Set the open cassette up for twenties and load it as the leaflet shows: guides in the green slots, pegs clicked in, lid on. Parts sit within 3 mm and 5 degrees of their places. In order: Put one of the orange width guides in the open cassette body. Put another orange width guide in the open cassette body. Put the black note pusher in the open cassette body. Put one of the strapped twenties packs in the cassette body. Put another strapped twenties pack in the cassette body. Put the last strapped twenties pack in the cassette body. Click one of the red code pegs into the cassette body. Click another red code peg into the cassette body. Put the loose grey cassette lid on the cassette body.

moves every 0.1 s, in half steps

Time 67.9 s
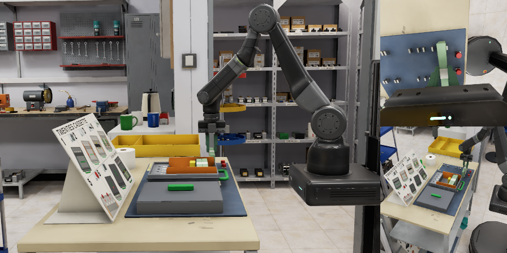C508 R522584654500600500600500499019e569455617

R502434500
R502420498
R502418496
R500432484
R498450466
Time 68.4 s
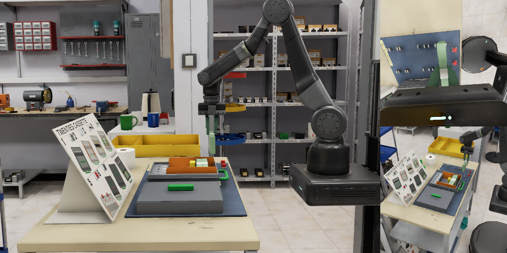C508 R522565653500600500600500499019e581448611

R498470440502500498500
R498486416504500498500
R496496400506500500500
R494498394506500500500
R494498392506500500500
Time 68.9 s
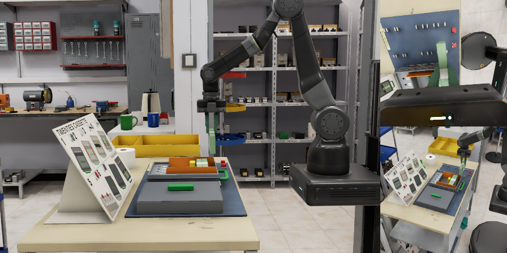C508 R521561633501600504600499498019e587445600

R496500392506500500500
R496502398504500500500
R496504408502500500500
R496504426502500502500
R498502446
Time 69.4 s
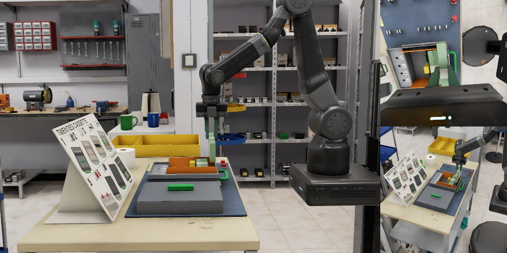C508 R519562604500599510600500498019e588444591

R500500470500500500500
R500498486
R500498496
hold
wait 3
R502498502
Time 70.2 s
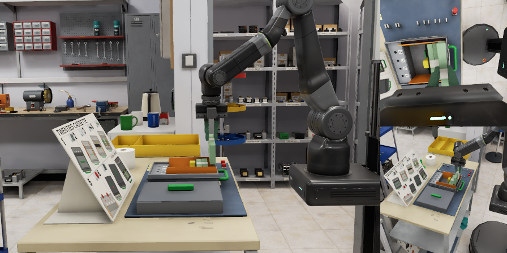C508 R518562600500599510600500498019e588444589

hold
hold
hold
R502504500500500502500
R502510500498500502500
R502512498
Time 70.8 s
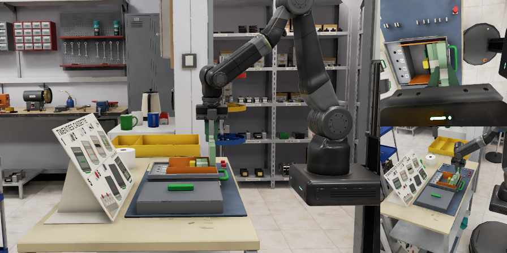C508 R519564600500600509600500498019e588444589

R502512496498500502500
R502512494496500502500
R502512496494500500500
R500514502492500500500
R500516506492500500500
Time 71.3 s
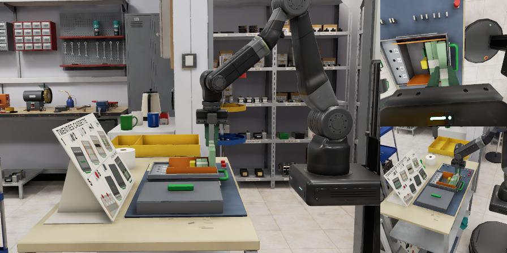C508 R518568599499600504600501498019e585445589

R498518506492500500500
R496518506492500500500
R496518506494500500500
R498516504
R500520500
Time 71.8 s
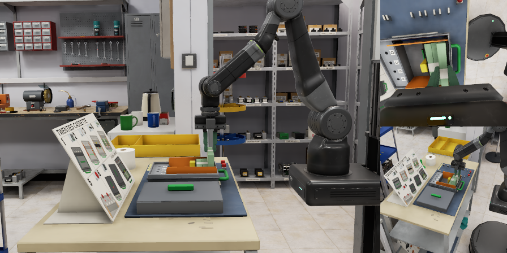C508 R517574601499600499600501498019e580447591

R502524500
R504528500
R504528500
R504524500
R504518500
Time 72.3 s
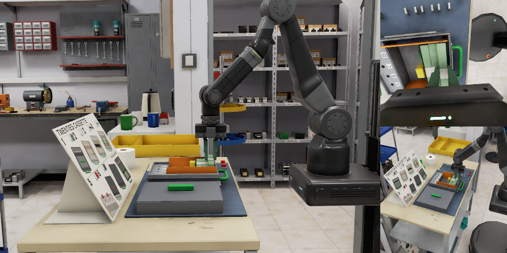C508 R518582601499600499600501498019e575450590

R504510500
R502504500
R502500500498500500500
hold
hold
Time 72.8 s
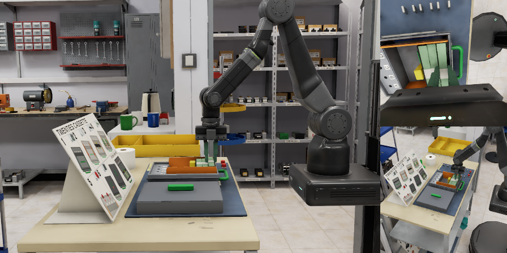C508 R518583601499600499600501498019e573451590

hold
R502498500500500500515
hold
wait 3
R500500500
hold
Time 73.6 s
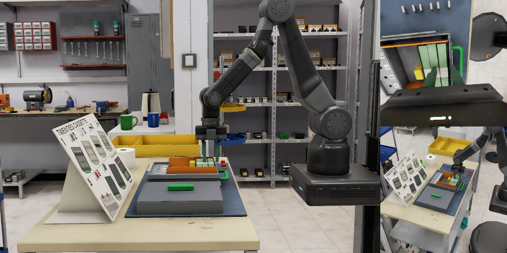C508 R518583601500600499600500498034e573451590

hold
hold
R502496500500500502497
R502492502
R504484504500504500500
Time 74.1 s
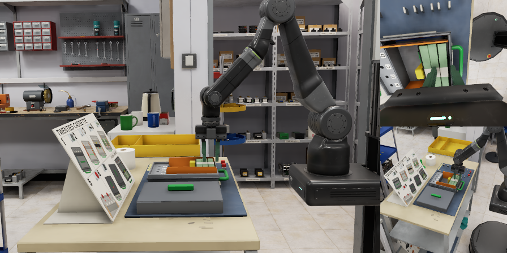C508 R518582601499600499600501498032e574450590

R506476508500514500500
R510474518500530500500
R514476532500546498500
R518484550502556498500
R524492562502562500500
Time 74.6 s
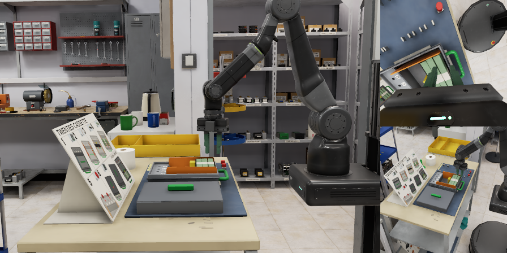C508 R521577610499600500592501460031e579448594

R528496570500564500500
R530498576500562500500
R530500576500562498500
R530500576502562498500
R528500572502562500500
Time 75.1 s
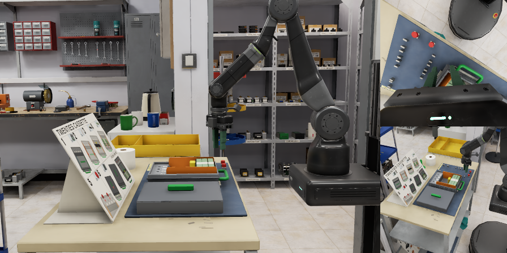C508 R528576629500600500558500418031e581447602

R526500566502562500500
R522502556500560498500
R518508544500556498500
R514518530502546500500
R510528520502532500500
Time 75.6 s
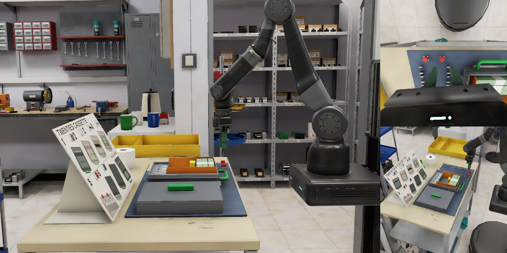C508 R533580643500600500505500400031e581448609

R504532510500518500500
R502532504500508500500
R502526500
R502518498
R502510498
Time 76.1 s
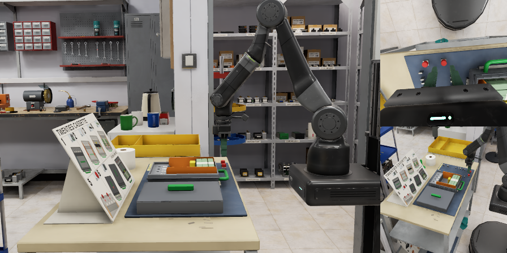C508 R533587644500600500499500400031e574451612

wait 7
R500500498
hold
hold
hold
R502502498
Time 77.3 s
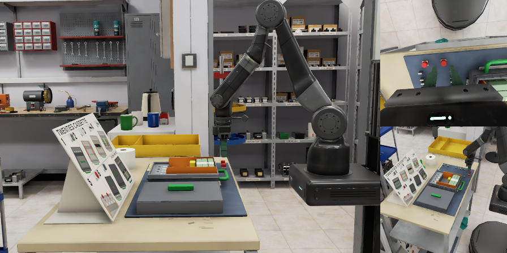C508 R533587644500600500499500400031e574452612

R502506498
R502518498
R502528498
R502532500
R502532500
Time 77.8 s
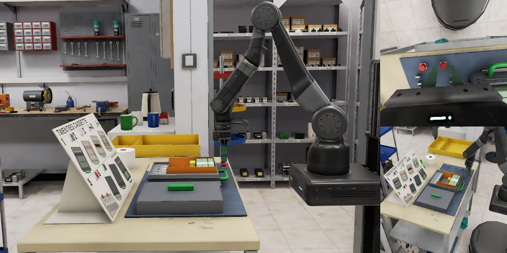C508 R534593644500600500499500400031e569454614

R502526500
R502518498
R502510498
R502504498
hold
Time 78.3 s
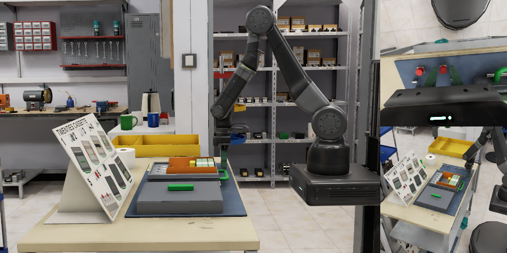C508 R534598644500600500499500400031e565457615

hold
R502500500500500500469
hold
hold
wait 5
R500490498
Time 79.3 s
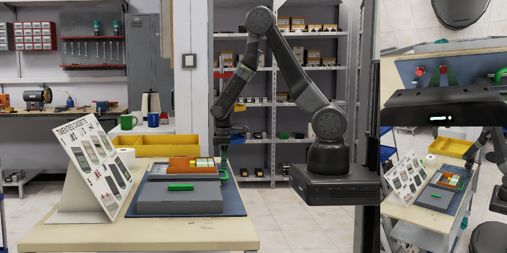C508 R534598644500600500499500400017e565457615

R500480498
R502460498
R502438500
R502422498
R500422496
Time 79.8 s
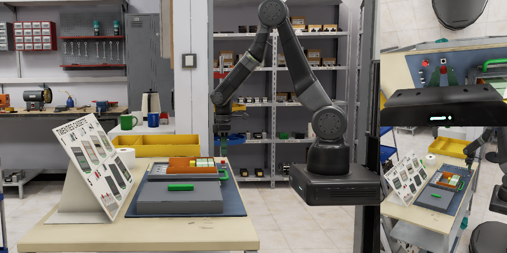C508 R533583644500600500499500400017e576450611

R490434488
R476452478
R456474458
R438490442
R428498432
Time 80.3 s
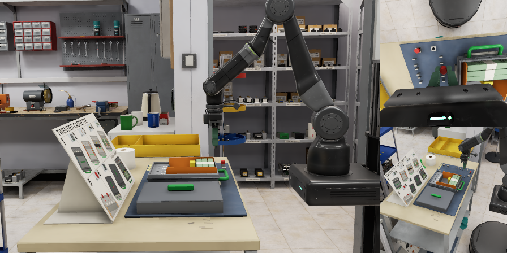C508 R522574633501600501499501400017e580448605

R424498428
R422498426
R422498426498500502500
R422500426
R422500426
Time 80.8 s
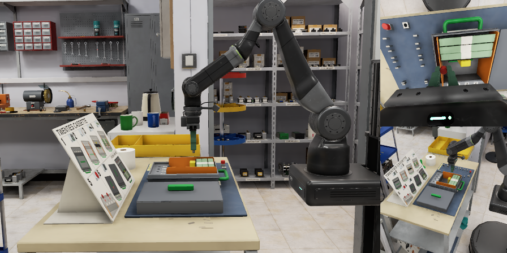C508 R502574615500600500499500400017e568453597

R420500426
R422498428
R424498428
R426498430
R432502436
